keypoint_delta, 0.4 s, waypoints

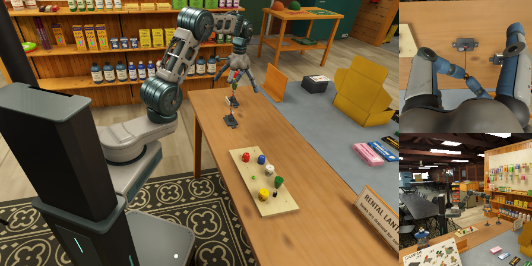R 183 509 1060, -1 100 0, 54 0 84, 9, tips 0 -14 127, 107 0 151, 0 14 127, -108 0 150. Base. Camera 1505, 1 60 80, 100 -2 0

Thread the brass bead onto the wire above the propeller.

R500532499502500505497500498t500501499i500500499m500498498r499500500
